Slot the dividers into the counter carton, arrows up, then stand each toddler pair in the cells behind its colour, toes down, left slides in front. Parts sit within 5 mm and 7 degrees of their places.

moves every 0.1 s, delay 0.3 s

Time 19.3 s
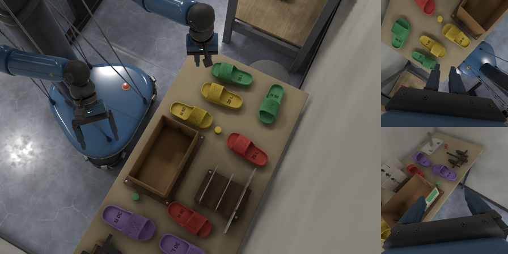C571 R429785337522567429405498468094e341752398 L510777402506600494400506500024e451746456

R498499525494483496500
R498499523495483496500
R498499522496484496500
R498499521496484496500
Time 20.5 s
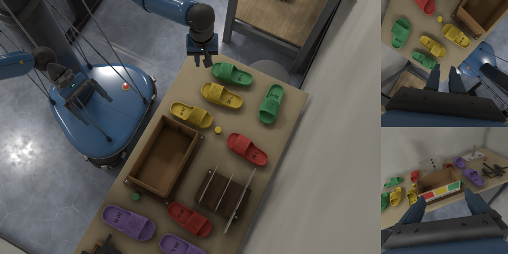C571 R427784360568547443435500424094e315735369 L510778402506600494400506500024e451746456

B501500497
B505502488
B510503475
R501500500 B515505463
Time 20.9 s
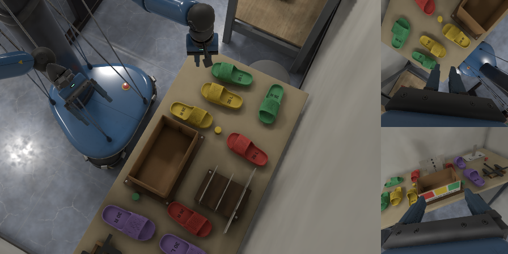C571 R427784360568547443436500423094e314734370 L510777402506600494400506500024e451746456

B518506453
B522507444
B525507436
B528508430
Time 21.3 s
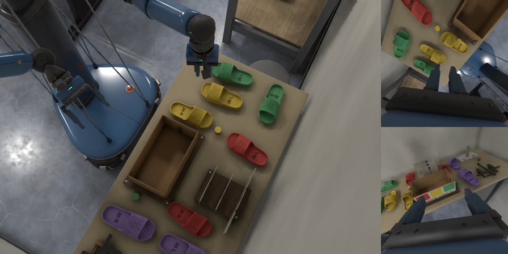C571 R424784356563547438429501429094e313734374 L510777390505600494401506509024e456746450

B529509426
B530509424
B529508425
B529508427
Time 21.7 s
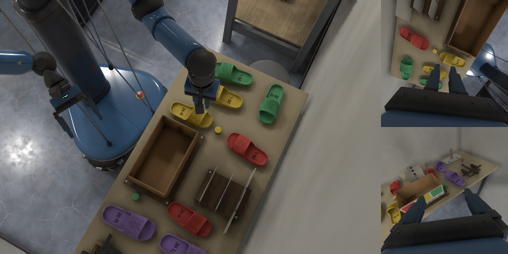C571 R417784346549547426417500445094e311734386 L508777362504600493404506529024e466746433

B527508431
B525507437
B521506444
B517505454
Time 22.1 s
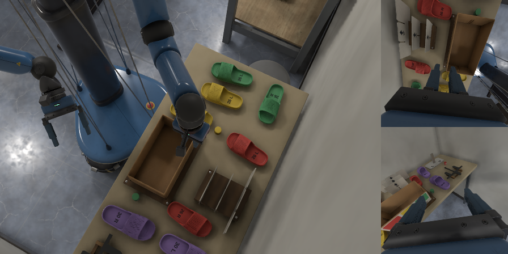C571 R406784337531547417406500465094e312734400 L499778332502600492413506550024e474746410

B513505465
B509503477
B504502489
hold
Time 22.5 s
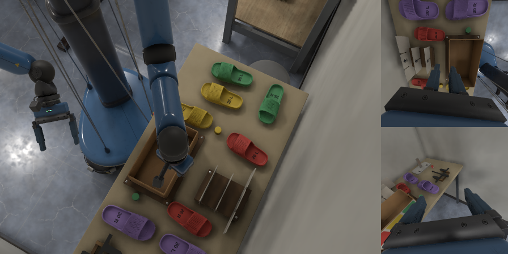C571 R397784331517547414402500481094e315734410 L488778312501600492422506563024e476746392

hold
hold
hold
hold
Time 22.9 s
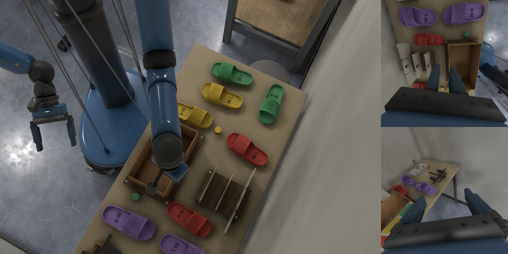C571 R396784331515547413401500484094e316734412 L486778308501600492424506565024e477746388

hold
R500503500 L500503500
R500509500e500509500 L500509501e500509500
R500517501e500518500 L500517501e500518500
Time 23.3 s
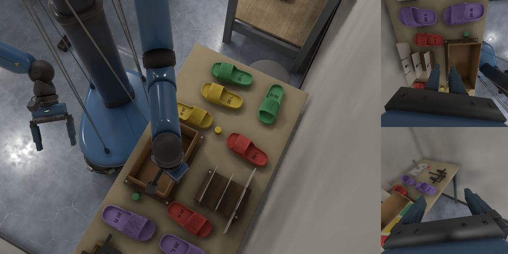C571 R396784331515547413401500484094e316734412 L486777309501600492424506565024e477746388

R500523500e500522500 L500523500e500522500
R500525500e501522500 L500525499e500521501
R500523500e501521500 L500523500e500521501
R500520500e500520500 L500520500e500520500
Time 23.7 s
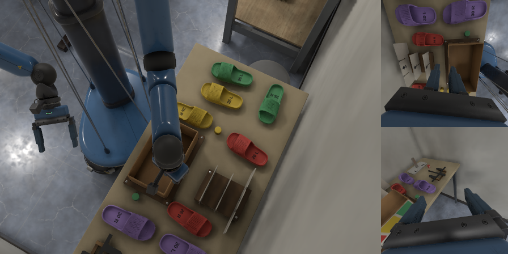C571 R396790331515547413401500484094e317738412 L486783309501600492424506565024e477750388

R500518500e500520500 L500518500e500520499
R500518500e500520500 L500518500e500520499
R500516500e499519500 L500516501e500520499
R500510500e498515500 L500510500e500515498
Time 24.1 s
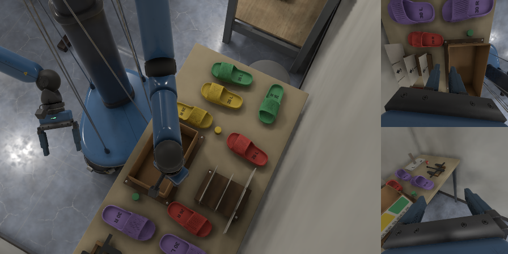C571 R396800331515547413401500484094e317748412 L486793309501600492424506565024e477760389

hold
hold
hold
hold
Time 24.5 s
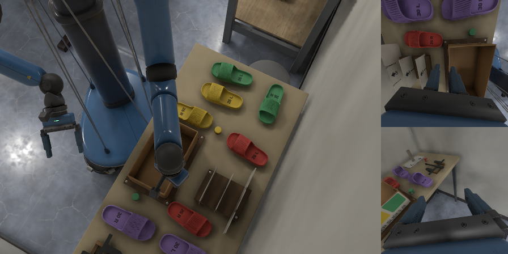C571 R396806331515547413401501484094e316756412 L486799309501600492424506565024e477768388

L500500501
L503501499499500501500
L508502497497499502500
L516504494494498505500
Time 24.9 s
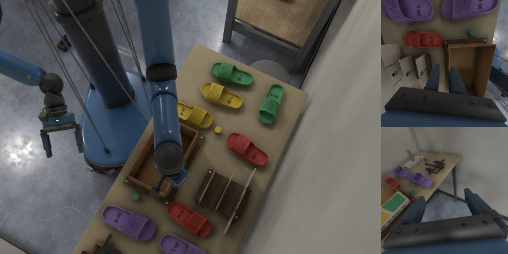C571 R396806331515547413401500484094e316756412 L486799309501600492424506565024e477768388

L526506491490497508500
L533507489487497510500
L536506488486497511500
L537506487485496511500
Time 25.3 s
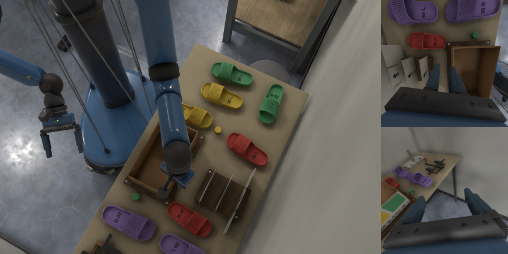C571 R396806331515547413401501484094e317756413 L491800306495599485423506563024e479768389

L536507486485496510500
L536506487485496510500
L537506487485496511500
L537506487485496511500
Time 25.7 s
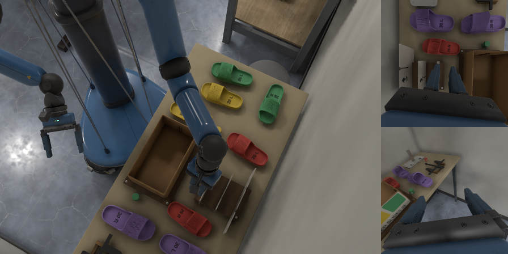C571 R396806331515547413401500484094e317756413 L507803301481591464418506558024e487769393

L537505487485496511500
L537505488486496511500
L536504488486496510500
L530503491489496508500
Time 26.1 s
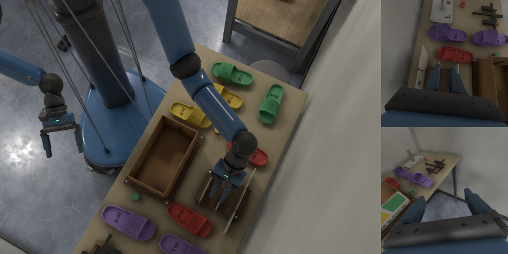C571 R396806331515547413401500484094e316756413 L523806295469577443414504552024e495768395

L521502494492497505500
L512501497495498503500
hold
hold
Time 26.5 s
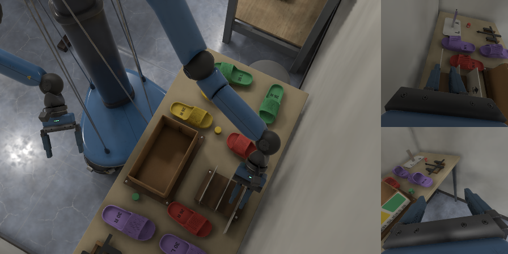C571 R396806331515547413401500484094e317756413 L537808291463560429411501546024e506763392

L499499500
hold
L500500500
hold
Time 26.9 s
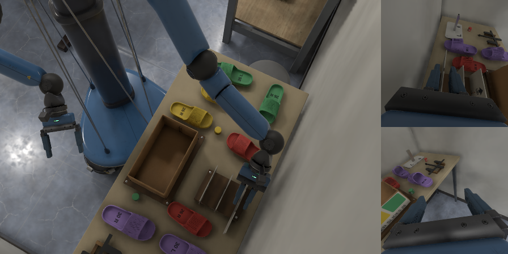C571 R396806331515547413401500484094e317756413 L539808290463557427411500545024e508761392

hold
L499504498
L498508497
L498513497500501500500
L498516498
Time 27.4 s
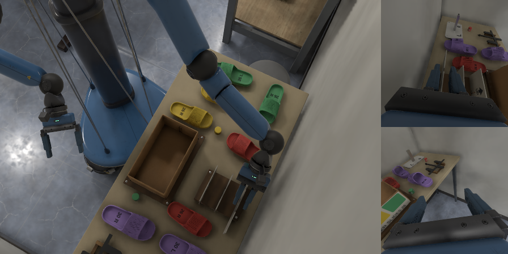C571 R396806331515547413401500484094e317756412 L539808290463557427411500545024e508761392

L499515500
L500511500
L500505500
hold
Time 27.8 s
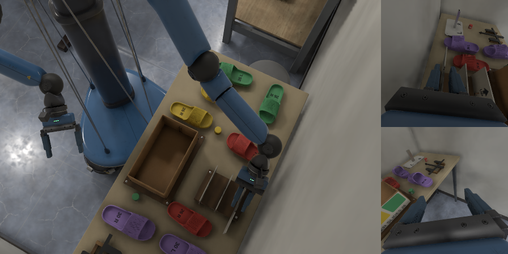C571 R396806331515547413401500484094e317756412 L538814289462557427411500546024e509759390

hold
L500500501501500500475
hold
hold
hold
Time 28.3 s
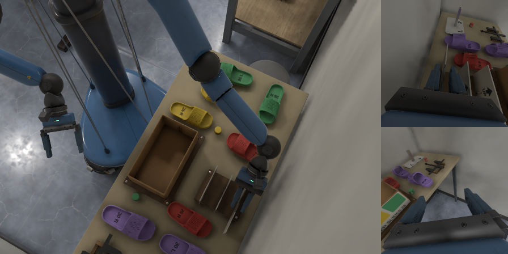C571 R396806331515547413401500484094e317756412 L538816289462557427411500546024e510758389

hold
hold
hold
hold
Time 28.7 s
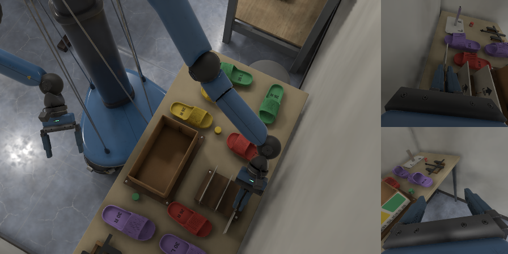C571 R396806331515547413401500484094e317756412 L538816289462558428411500546003e510758389

L500492499
L500483499
L500470500499500500500
L499459500
L497455502499500499500
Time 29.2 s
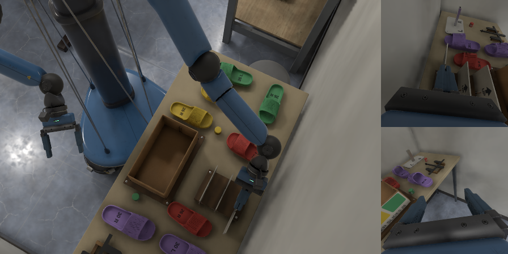C571 R396806331515547413401500484094e317756412 L539815289463558427411500546002e510759389

L492457504498500498500
L482465510496499497500
L473472516495499495500
L465477520494499495500
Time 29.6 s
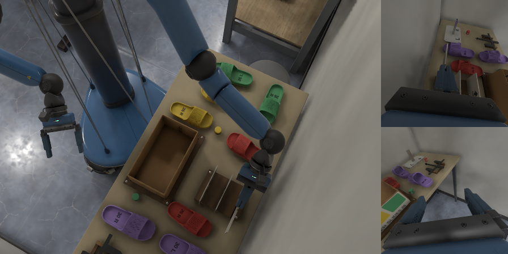C571 R396806331515547413401500484094e317756412 L538799289463557427411501545002e507762392

L461479523493498496500
L459483524494498497500
L459487524496499498500
L458491524
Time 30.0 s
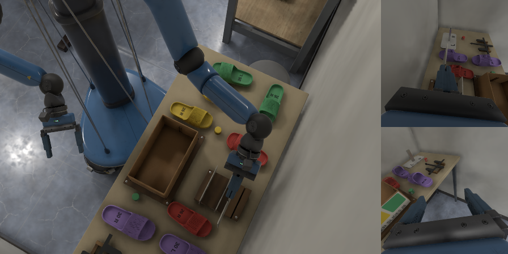C571 R396806331515547413401500484094e317756412 L527786295469555422410510543002e496770402

L458497525499500501500
L457503526501501502500
L457508526502501503500
L457512526504502505500
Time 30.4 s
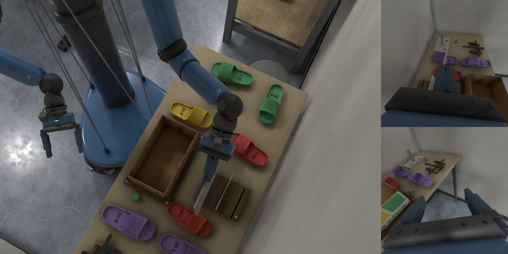C571 R396806331515547413401500484094e317756412 L509780306473551418410516540002e483777416

L458515525506502505500
L460516524506502504500
L464516523506503504500
L473512518505502504500
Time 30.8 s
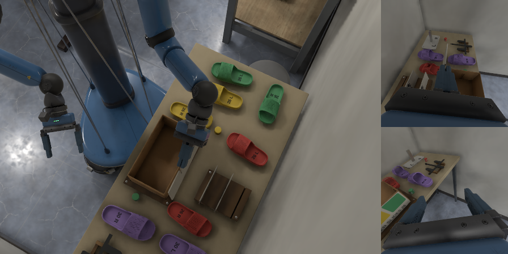C571 R396806331515547413401500484094e317756412 L490783318469552420410511542002e472780430

L483507511503501502500
L492504505502501501500
hold
hold
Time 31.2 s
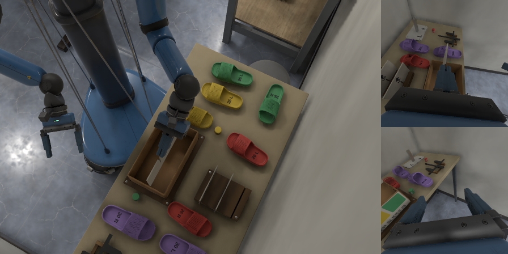C571 R396806331515547413401500484094e317756412 L475789327464557426411502545002e468779442

hold
hold
hold
hold
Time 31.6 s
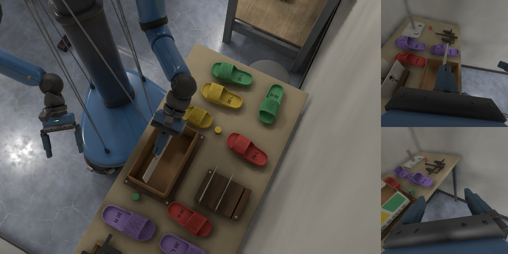C571 R396806331515547413401500484094e317756412 L473790329463558427411500545002e467779443

L500505500
L500511500
L500518500
L500521501
L500519501
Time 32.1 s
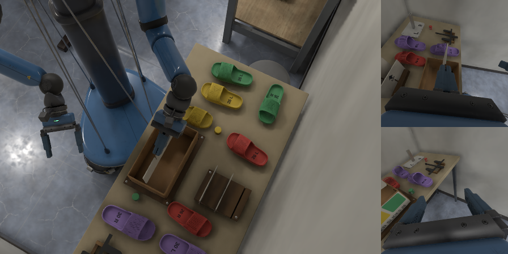C571 R396806331515547413401500484094e317756412 L473792329463558427411500545002e467779443

L500515501
L500510500
L500506500
hold
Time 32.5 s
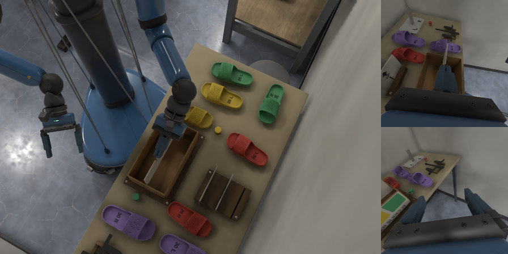C571 R396806331515547413401500484094e317756412 L473800329463558427411500546002e466779445

hold
hold
L500504500
L500509500
L500515500
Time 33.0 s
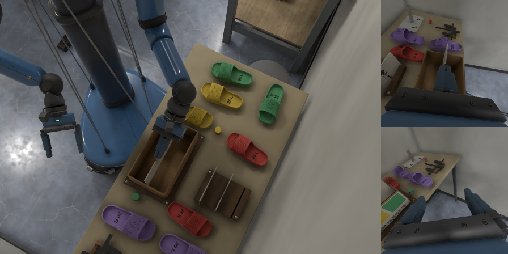C571 R396806331515547413401500484094e317756412 L473802329463558427411500545002e466779445

L500520500
L500523500
L500522500
L500517500
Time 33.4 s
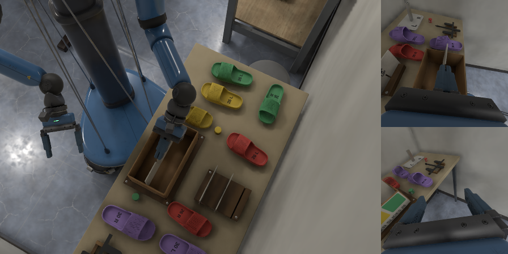C571 R396806331515547413401500484094e317756412 L473806329463558427411500546002e466779446

L500511500
L500505501
hold
hold
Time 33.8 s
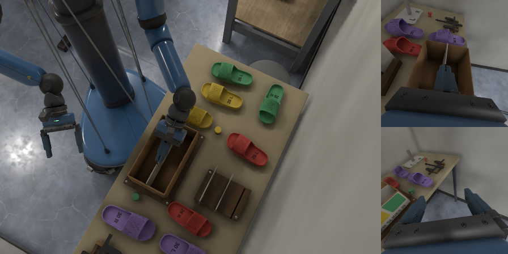C571 R396806331515547413401500484094e317756412 L473815329463558427411500545002e466779446

hold
L501500500500500500522
hold
hold
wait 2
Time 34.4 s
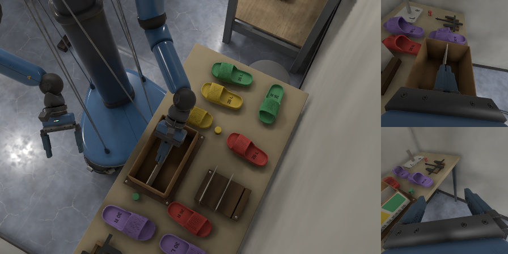C571 R396806331515547413401500484094e317756412 L473817329463558427411500546002e466779446

L500500499
hold
hold
L500496500
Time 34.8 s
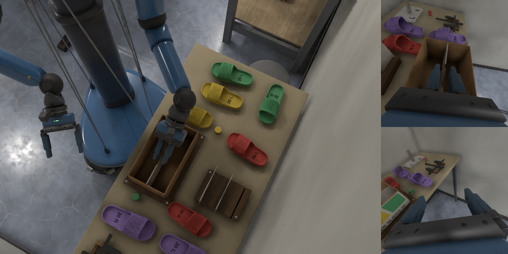C571 R396806331515547413401500484094e317756412 L473817329463558427411500545024e466779446

L500489500
L503483498
L508479494
L517481487
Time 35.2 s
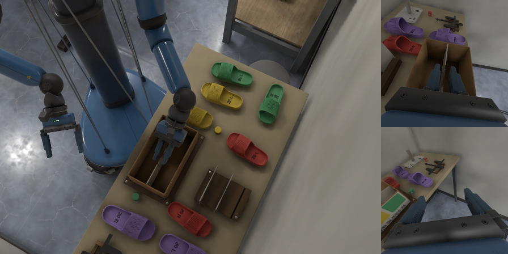C571 R396806331515547413401500484094e317756412 L473816329463558427411500545024e466779446

L528489480
L535496475
L537500474
L538500473
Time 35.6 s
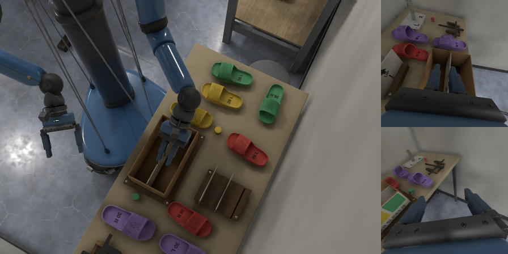C571 R396806331515547413401500484094e317756412 L478808325463558427411500545024e467779442

L538500473
L538500474500500500500
L536500476
L530500480
